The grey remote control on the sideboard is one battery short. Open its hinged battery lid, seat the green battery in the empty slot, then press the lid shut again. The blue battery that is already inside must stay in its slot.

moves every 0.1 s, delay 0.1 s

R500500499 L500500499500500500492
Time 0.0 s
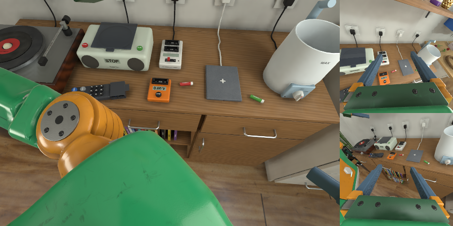C560 R560565263457542580590532531080e579574177 L487541342547545576587464468080e426551290

L501507502497498500500
L502517507491494501485
L503530511486490502500
L504542513482486503484
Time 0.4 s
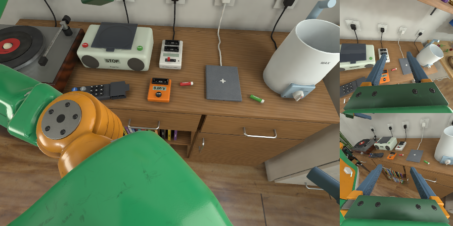C560 R560565263457542580590532531080e579574177 L488545344542552574589462476057e426549291

L502549513480483503500
L499554511480480504483
L495556506482479506500
L492559502484477508484
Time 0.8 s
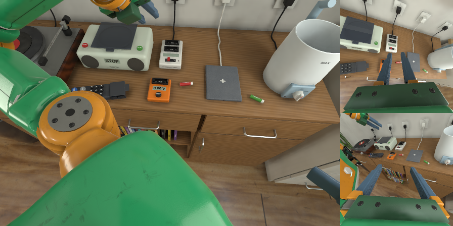C560 R560565262458542580590532531080e579574177 L489567349521573564593465510024e431544299

L488561497486476509500
L484562493489476510493
L479561488492477511500
L476559483494477512500
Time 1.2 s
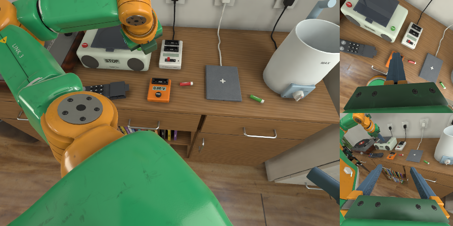C560 R560565262458542580590532531080e579574177 L484592349491585552587481546000e438545308

L475554479496479512500
L475546478498482511500
L477537480500486509500
L482526483501490506500
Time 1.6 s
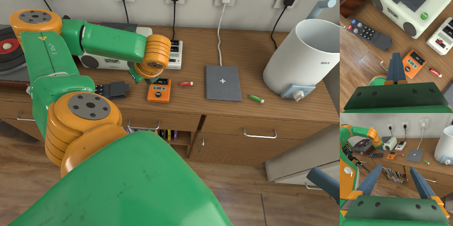C560 R560565262458542580590532531080e579573177 L473614341463583542572497569000e446552314

L488516488500494504500
hold
hold
hold
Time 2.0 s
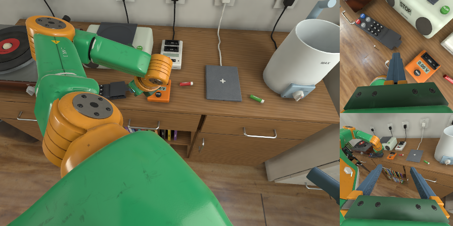C560 R560565262457542580590532531080e579574177 L470620338456581539567500574000e448555315

hold
L500500498
hold
hold
L499501499
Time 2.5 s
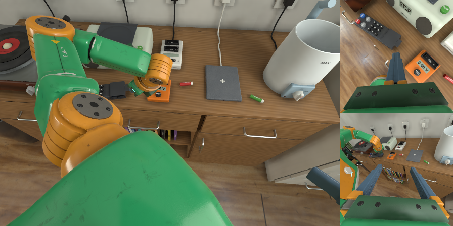C560 R560565262457542580590532531080e579574177 L470620338456581539567500574000e448555315

L496511503
L494521507
L492525509500499500500
L491524509
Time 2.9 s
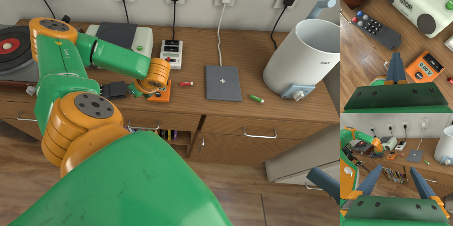C560 R560565262457542580590532531080e579574177 L468626340456581539567501575000e448556315

R499500499 L492519508
L494513505
L495506503
L496500503
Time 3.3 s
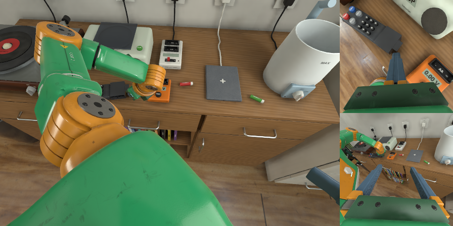C560 R560565262457542580590532531080e579574177 L465633343455581538566501575000e449558315

L497495503
L498492502
L497487500
L495483499
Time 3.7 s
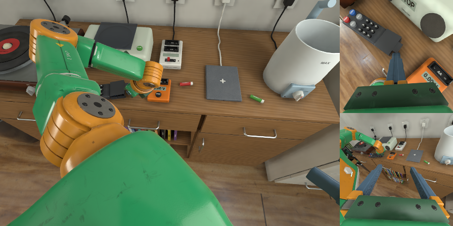C560 R560565262457542580590532531080e579574177 L464631344456581539566500575000e447557314

L493481498
L490480498
L488478498
L485478498
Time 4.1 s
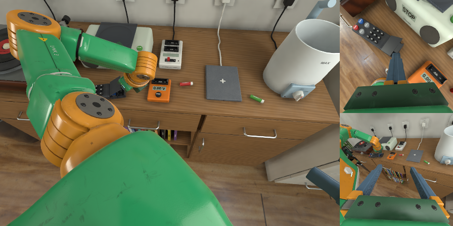C560 R560565262457542580590532531080e579574177 L461623344456581539566500575000e443551312

L482481497e485485487
L479486496e484487484
L480493496
L483498497
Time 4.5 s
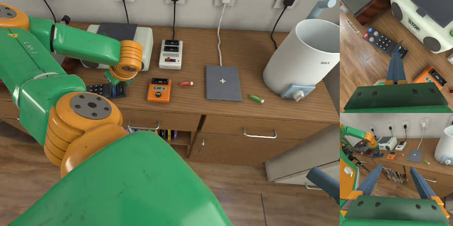C560 R560565262457542580590532531080e579574177 L453615343456581539566500575000e437544306

L488502498
L492503498
hold
hold
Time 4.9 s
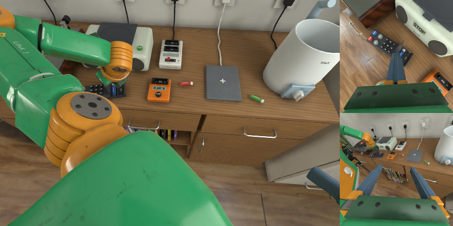C560 R560565263457542580590532531080e579574177 L449616342456581539566500575000e434542304

hold
L512500506501504500510
L526499513501510500518
L542498516501517500500
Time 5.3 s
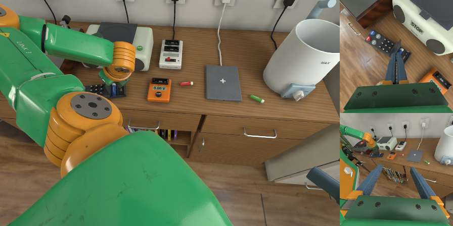C560 R560565263457542580590532531080e579574177 L452616344457580541569500572013e436542304

L555498517501521500508
L563499514501522500500
L565500510502522500507
L566501506502521499500
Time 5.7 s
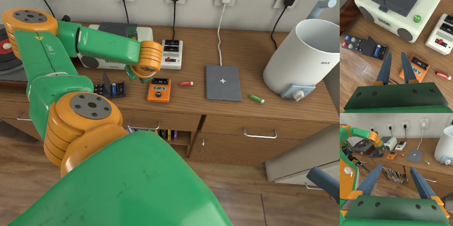C560 R560565262458542580590532531080e579573177 L475616350469580552587501550033e444551312

L567501503502520499508
L566501501502519499500
L566502499501519499506e541516509
L567502496501519498500e542511506
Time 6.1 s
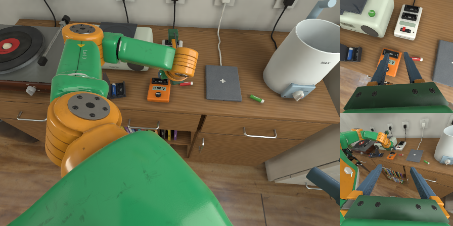C560 R559565262458542580590532531080e579573177 L502616352484579559597501525047e459561319

L567503494502519498508
L566503491502519499500
L567504489501519499505
L566505487501519498500
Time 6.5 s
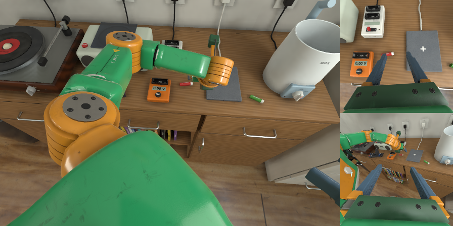C560 R559565262458542580590532531080e579574177 L530618350500579562600501499060e478566320

L565505485501520498500
L564506483501520498500
L562507480501521498500
L556507477501521497500
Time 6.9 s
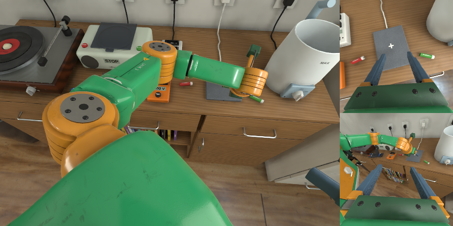C560 R559565262458542580590532531080e578574177 L557621344516578560596501473060e495569316

L549508476501520497500
L536508479501516498500
L524507484501511498500
L513504491
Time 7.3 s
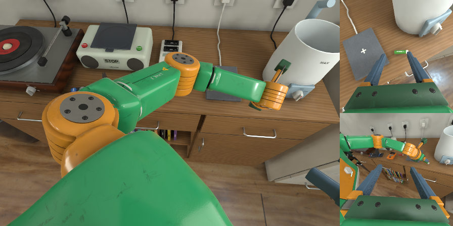C560 R559565262457542580590532531080e578574177 L575625335531577556587501450060e506570309

hold
hold
hold
hold
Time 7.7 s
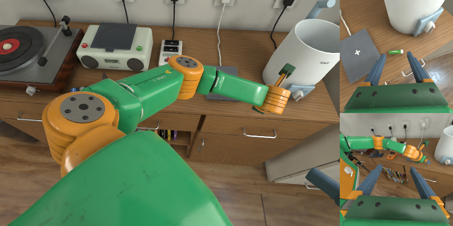C560 R559565262457542580590532531080e578574177 L578626334534577555585500448060e508571307

hold
L498500501
hold
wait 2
L501506504
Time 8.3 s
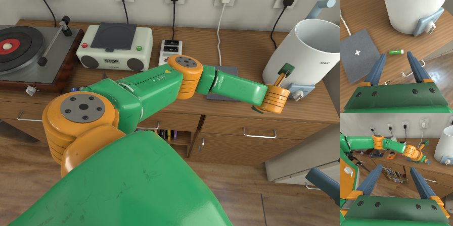C560 R559565262457542580590532531080e578574177 L577626334534577555585499448060e507571307

L504513508
L505516510
L504515509
L503511506500501500500
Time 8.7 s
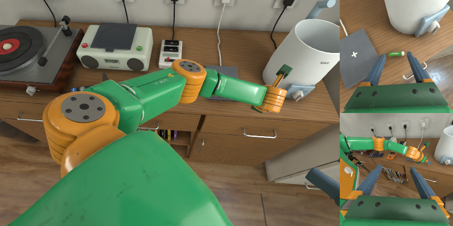C560 R559565262457542580590532531080e578574177 L579630337534577555585500448060e509572305

L502507504
hold
hold
hold
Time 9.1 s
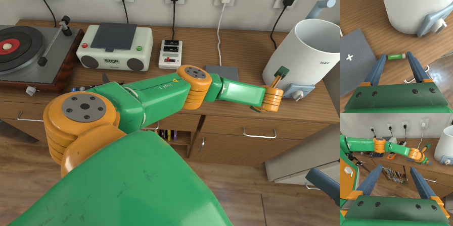C560 R559565262457542580590532531080e578574177 L580634339534577554585500447060e511573302

L499500500500500500460
L499500500500500500460
L498499500500500500460
L498499500500500500490
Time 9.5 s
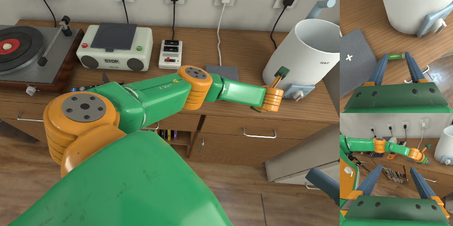C560 R559565262457542580590532531080e578574177 L581634339534577554585500447049e512573302

L498499500500500500490
L499500500500500500490
L498500500
hold
hold
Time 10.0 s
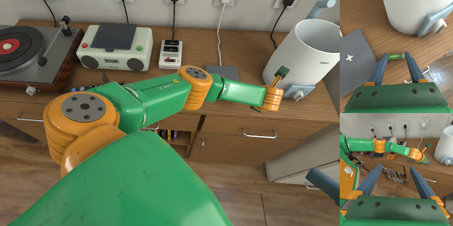C560 R559565262457542580590532531080e578574177 L580634339534577554585500447049e512573302

hold
hold
L491493508500496500500
L481486517498491501500
L469484523496485503500
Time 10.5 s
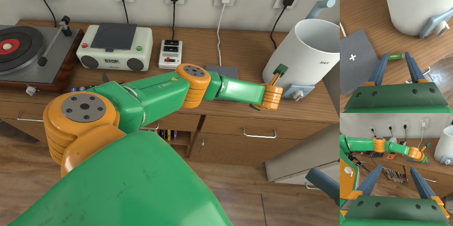C560 R559565262457542580590532531080e578574177 L578632341532577555587500450049e511572303

L459485525495479504500
L452486524494475504500
L445487521493473503500
L440489517492473503500
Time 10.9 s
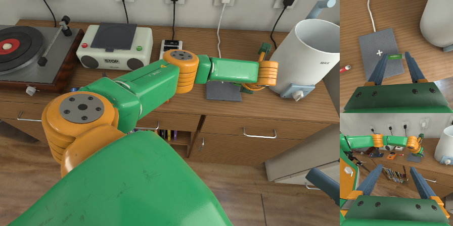C560 R559565262457542580590532531080e578574177 L561626351512583555598501478049e506569309

L438490514492473503500
L437490511492473502500e472490516
L435491508492473501500e469491515
L435492505492473501500
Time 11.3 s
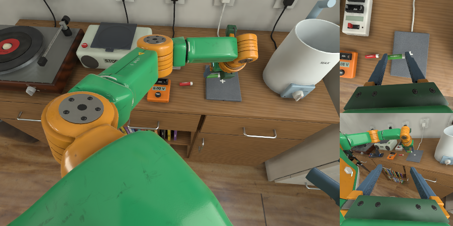C560 R559565262457542580590532531080e578574177 L537621356492589546599501516049e494566317

L436493502492474500500
L437493500492474499500
L437494498492473499500
L438495497492473498500
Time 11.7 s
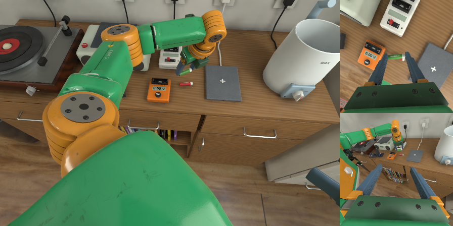C560 R559565262457542580590532531080e579574177 L511618357480593530587502550049e477563321

L440497496493473497500
L443498494493473497500
L446498493493473496500
L450499492494474495500
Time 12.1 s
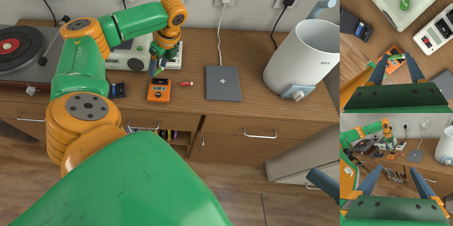C560 R559565262457542580590532531080e579574177 L487617356478597512562505578049e461559320

L453500492495474495500
L458501491496474495500
L461502491496473494500
L466503491497473493500
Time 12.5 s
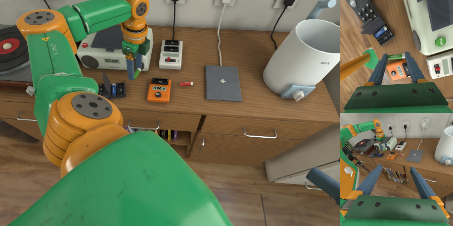C560 R560565262457542580590532531080e579574177 L469617353485599498529506595049e448553315

L472504492498474493500
L478505491499476494500
L483505491499480495500
L485505492499485496500
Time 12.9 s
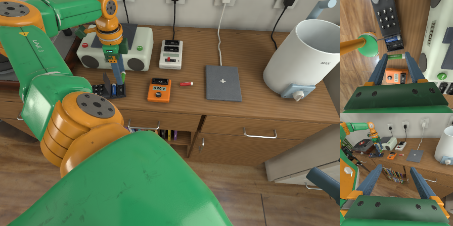C560 R560565262457542580590532531080e579574177 L458619350497600492495508600049e441546310

L485506494500490498500
L490504497
L496501498500499500500
hold
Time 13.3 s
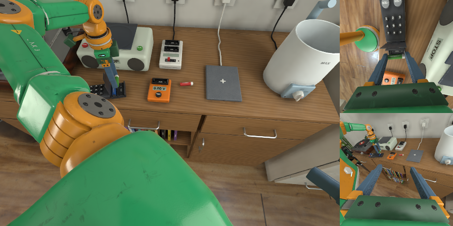C560 R560565262457542580590532531080e579574177 L453622349501600492483508598049e439543308

hold
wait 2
L501500498
L501500497
L501500497
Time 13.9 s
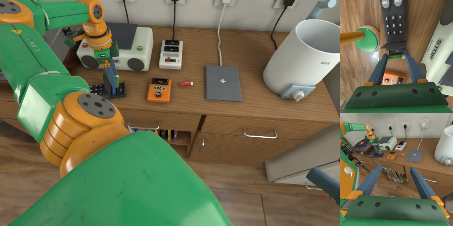C560 R560565262457542580590532531080e579574177 L454622348502600492483508598049e439543308

hold
hold
L501506499500501500500
L502513498
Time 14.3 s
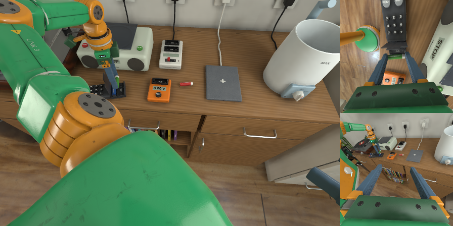C560 R560565262457542580590532531080e579574177 L454622348502600492483509598049e439543308

L502517498
L502516498
L502512498500501500500
L501508498
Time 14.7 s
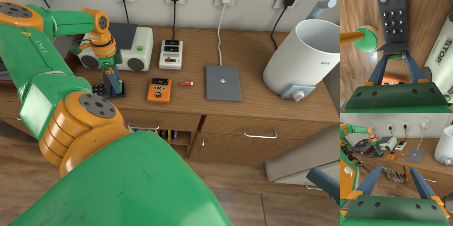C560 R560565262457542580590532531080e579574177 L455629348501600491484509598049e440546309

L500504500
L499502502
hold
L499502502501500500510
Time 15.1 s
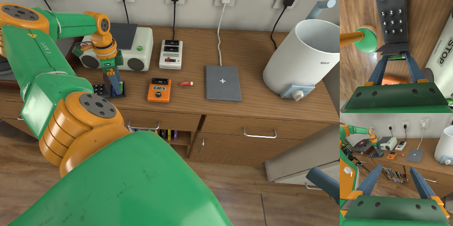C560 R560565263457542580590532531080e579574178 L455630349502600490485510598049e441548311

L499502502501500500508
hold
hold
hold
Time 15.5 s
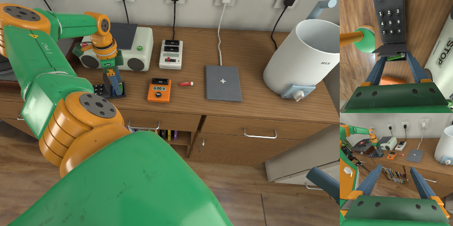C560 R560565262457542580590532531080e579574177 L455631349502600491485509598057e441548310

hold
hold
hold
L501494497504500507500
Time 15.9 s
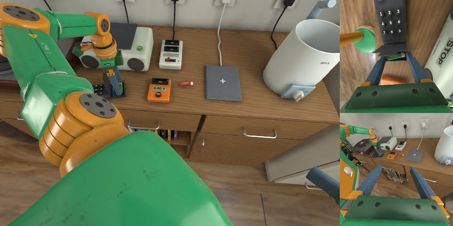C560 R560565262457542580590532531080e579574177 L455631349502600491485509598057e441548310

L501488496507500512483
L502487495506500509500
L502491494502500503460
L502495492500500501460
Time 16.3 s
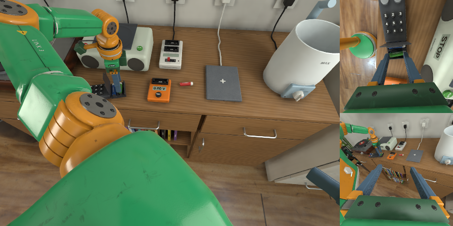C560 R560565262457542580590532531080e579574177 L455627348490599498484500599029e440545309

L502498490
L501500492
L501501495
L501504499
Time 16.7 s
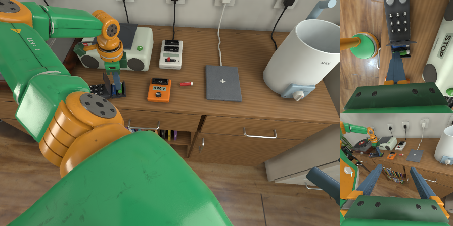C560 R560565262457542580590532531080e579574177 L456626345489599498484500599000e439543308

L500506501
L498506502
L498506502
L498506501
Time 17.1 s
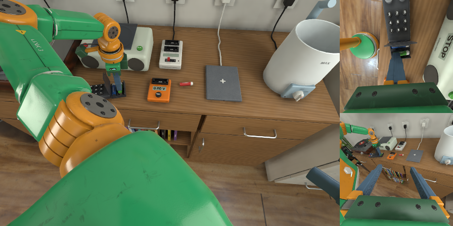C560 R560565262457542580590532531080e579574177 L455628346489599498484500599000e439544308

L499506501
L499505501
L500504500
hold
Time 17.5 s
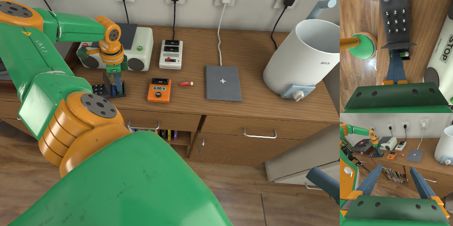C560 R560565262457542580590532531080e579574177 L455631346489599498484500599000e440546309

hold
hold
hold
hold
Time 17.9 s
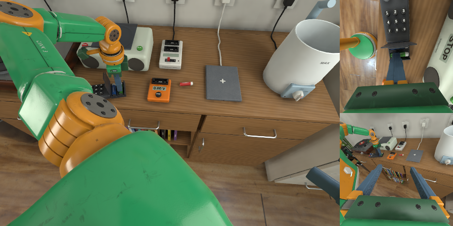C560 R560565263457542580590532531080e579574177 L455631347489599498484500599000e440546310

L501491500498501507500
L501479503497501515500
L497468506498500519500
L493462506498500519500
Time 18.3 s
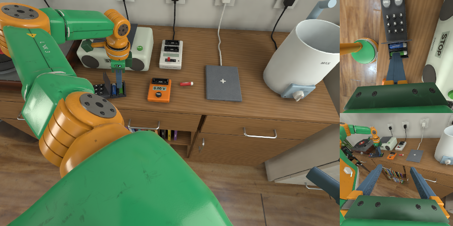C560 R560565262457542580590532531080e579574177 L456625347476597496485501599000e442548311

L489459502498500520500
L486462498498500520500
L479469496498500520500
L473479495497500519500
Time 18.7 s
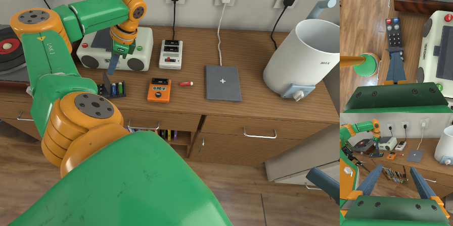C560 R560565262457542580590532531080e579574177 L451610348451587493485500599000e446552314

L469492494497500514500
L470503493498500509500
L477513494
L487519496
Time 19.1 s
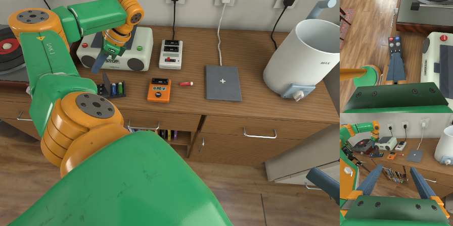C560 R560565262457542580590532531080e579574177 L439608346437577490485501599000e446551314

L500518498
L511515500
L518508502
L523504503501500500500e515510508
